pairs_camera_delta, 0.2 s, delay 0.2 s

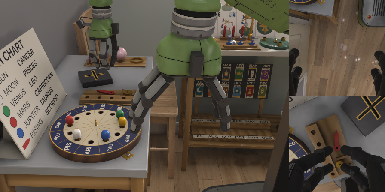R -129 -107 953, 0 89 46, 36 -43 83, 13, tips 18 -14 147, 18 14 147, -18 14 147, -18 -14 147. L 57 38 485, -6 85 52, 99 -1 13, 126, tips 18 74 147, 18 -74 147, -18 -74 147, -18 74 147. Camera 474, 0 -88 -47

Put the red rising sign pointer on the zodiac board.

R: position x=+0 y=+7 z=+4 rotation rx=+0.0 ry=+0.0 rz=+0.1 grip=+1 thumb thumb_x=+0 thumb_y=+0 thumb_z=+0 index index_x=+0 index_y=+0 index_z=+0 middle middle_x=+0 middle_y=+0 middle_z=+0 ring ring_x=+0 ring_y=+0 ring_z=+0 | L: position x=+0 y=+7 z=+3
